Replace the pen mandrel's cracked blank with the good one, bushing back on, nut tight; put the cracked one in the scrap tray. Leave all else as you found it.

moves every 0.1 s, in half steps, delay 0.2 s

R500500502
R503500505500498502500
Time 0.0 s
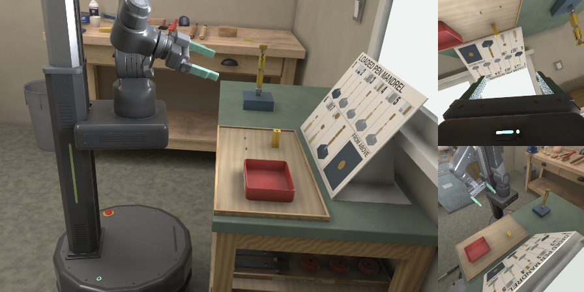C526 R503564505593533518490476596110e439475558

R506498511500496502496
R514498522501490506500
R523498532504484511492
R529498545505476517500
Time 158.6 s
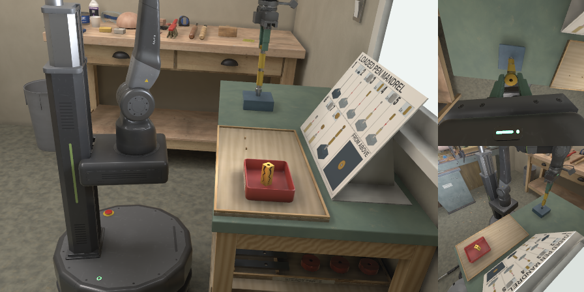C526 R545572597500600500519500402027e454511580

R498498500500506500500
R498498500500536500500
R498498500500568500500
R498498500500584500500
R498498500500580500500
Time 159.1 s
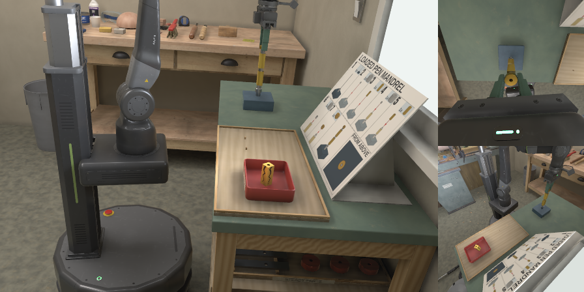C526 R545571597500600500487500401027e454511580

R498498500500554500500
hold
hold
hold
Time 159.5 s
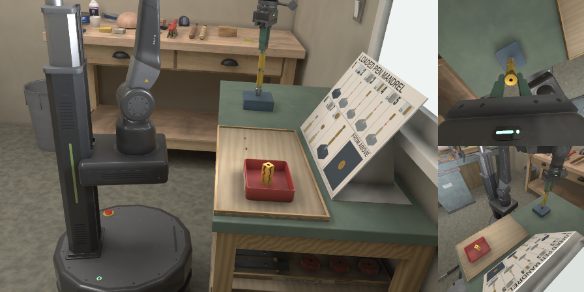C526 R545571597500600500458500409027e454511580

R498498500500528500500
R498498500500554500500
R498500500500564498500
R500500500500566498500
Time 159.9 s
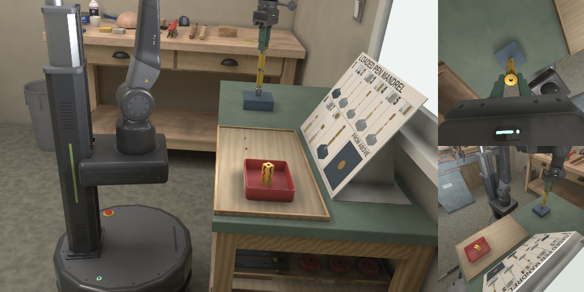C526 R545571597500600500442500419027e454511580

R498498500500498500500
hold
hold
hold
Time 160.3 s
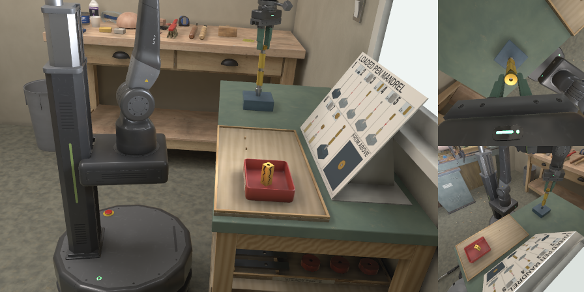C526 R545571597500600500434500425027e454511580

hold
R500500498500526500500
R500500498500552500500
R498500498500568500500
R498498500500570500500
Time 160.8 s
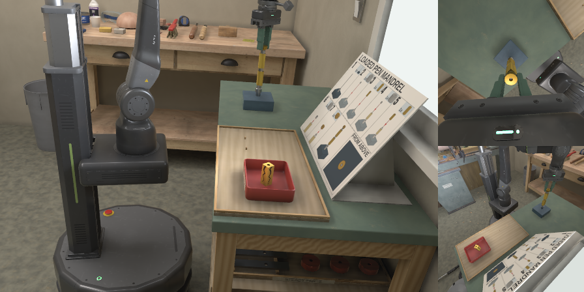C526 R545571597500600500426500433027e454511580

R498498498500568500500
R498498498500562500500
R498500498500542500500
R498500498500518500500
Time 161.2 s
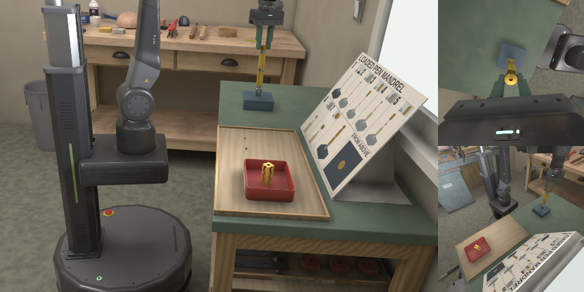C526 R545571597500600500403500475027e454511580

hold
hold
R498500498500526500500
R498500498500550500500
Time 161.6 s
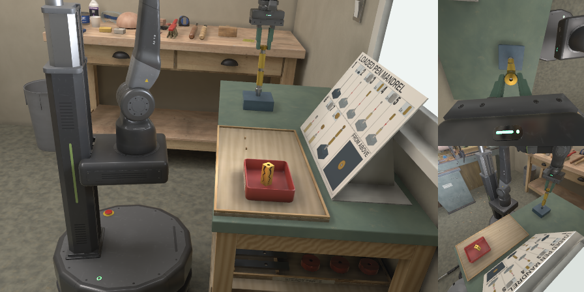C526 R545571597500600500401500488027e454511580

R498500498500562500500
R498498498500562500500
R498498500500564500500
R496498501500564500500
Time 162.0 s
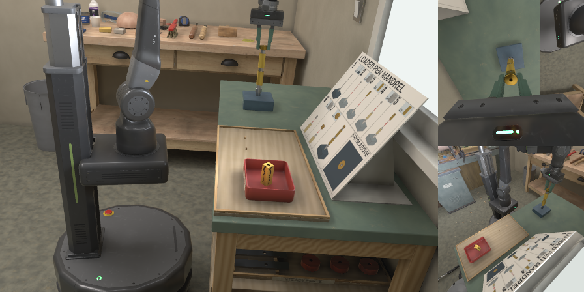C526 R545571597500600500404500526027e454511580

R496498501500562500500
R496500499500562500500
R496500499500562500500
R496498501500560500500
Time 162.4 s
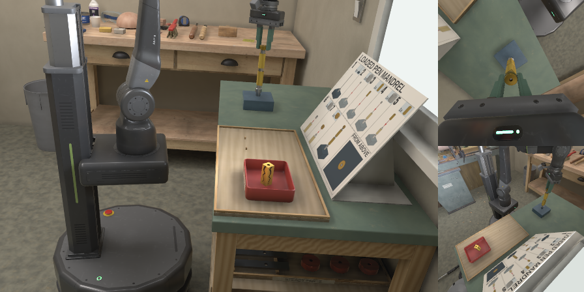C526 R545571597500600500421500561027e454511580

R498498500500538500500
R498498500500516500500
hold
hold
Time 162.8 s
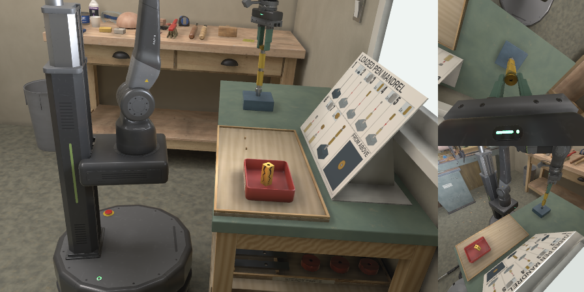C526 R545571597500600500445500584027e454511580

R498498500500500500510
hold
hold
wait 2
R498500500
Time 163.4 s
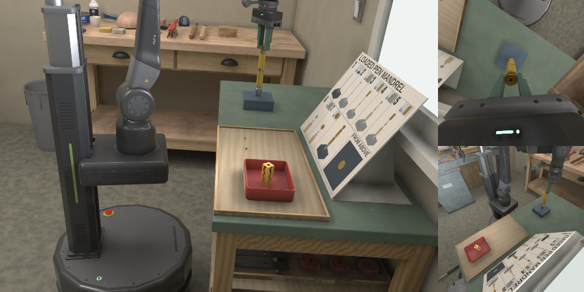C526 R545571597500600500446500584037e454511580

R498500500500492500500
R498500500500456500500
R498498498500416500500
R498498498500394500500
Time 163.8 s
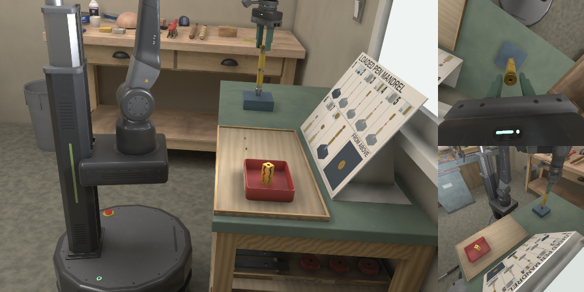C526 R545571597500600500429500570037e454511580

R500500498500390500500
R500500500500390500500
R498500500500390500500
R498498500500390500500
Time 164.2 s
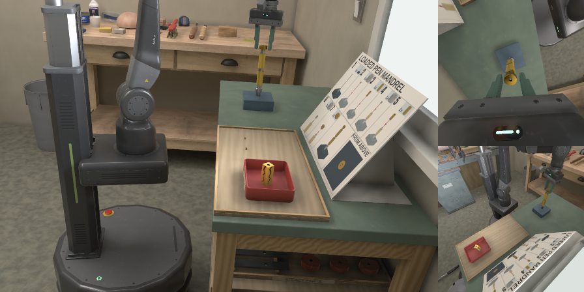C526 R545571597500600500400500498037e454511580

R498498498500390500500
R500500498500390502500
R500500500500392502500
R500500500500392500500
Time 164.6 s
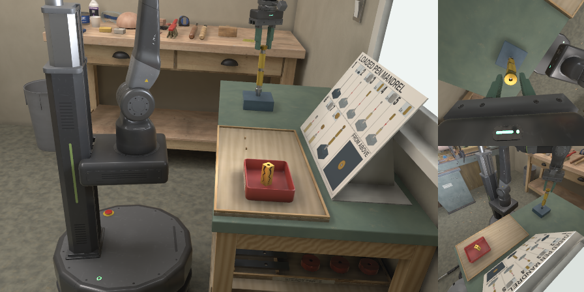C526 R545571597500600500426500433037e454511580

R498498500500390500500
R498498498500390500500
R498500498500390500500
R498500498500390500500
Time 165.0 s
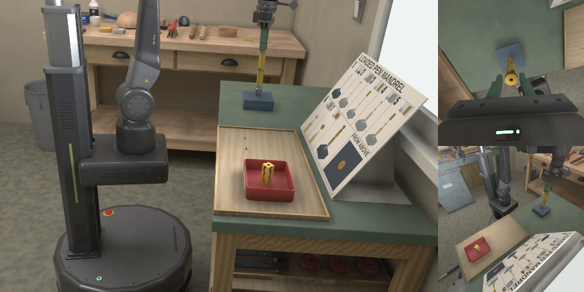C526 R545571597500600500507500400037e454511580

R498498500500390500500
R500498500500390500500
R500500500500390500500
R498500500500390500500
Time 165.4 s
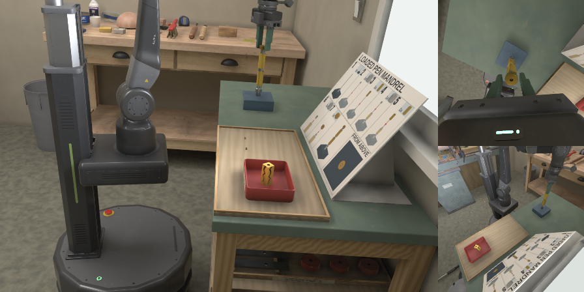C526 R545571597500600500570500429037e454511580

R498498498500390500500
R498498498500390500500
R500500500500392500500
R498500500500392500500
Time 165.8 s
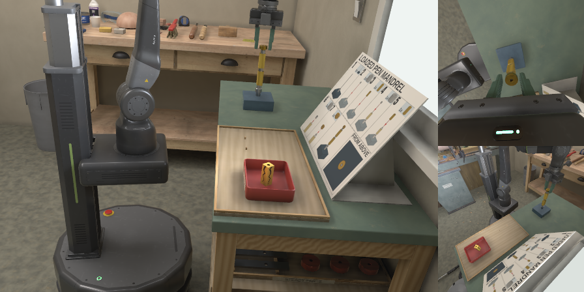C526 R545571597500600500599500511037e454511580

R498498500500398500500
R498498498500434500500
hold
R500500498500496498500
